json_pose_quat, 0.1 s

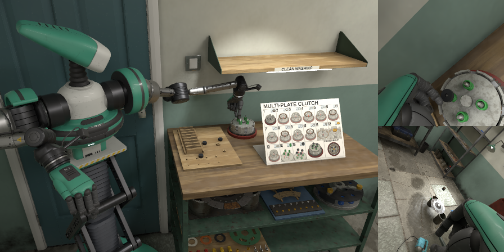R 485 -203 278, 13 2 -99, 97 21 13, 5, tips 15 32 125, 16 61 126, 7 43 74, -10 40 66, -21 39 59. L 119 825 115, 16 -13 -98, 81 -55 20, 25, tips 15 -18 125, 14 -73 125, 7 -44 74, -10 -40 66, -21 -39 60. Base. Camera 1076 -389 801, -67 59 -44, 66 75 0
{"right": {"position": [0.485, -0.203, 0.278], "rotation": [0.046, 0.626, 0.777, 0.050], "gripper": 0.005, "thumb": [0.015, 0.032, 0.125], "index": [0.016, 0.061, 0.126], "middle": [0.007, 0.043, 0.074], "ring": [-0.010, 0.040, 0.066], "little": [-0.021, 0.039, 0.059]}, "left": {"position": [0.119, 0.825, 0.115], "rotation": [0.094, 0.880, 0.463, 0.042], "gripper": 0.025, "thumb": [0.015, -0.018, 0.125], "index": [0.014, -0.073, 0.125], "middle": [0.007, -0.044, 0.074], "ring": [-0.010, -0.040, 0.066], "little": [-0.021, -0.039, 0.060]}, "base": [0.000, 0.000, 0.000]}

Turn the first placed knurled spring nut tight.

{"right": {"position": [0.485, -0.202, 0.278], "thumb": [0.015, 0.033, 0.125], "middle": [0.006, 0.043, 0.074]}, "left": {"position": [0.115, 0.836, 0.112], "rotation": [0.094, 0.881, 0.462, 0.043], "gripper": 0.026, "thumb": [0.016, -0.018, 0.125], "index": [0.015, -0.075, 0.125], "middle": [0.007, -0.044, 0.075]}}
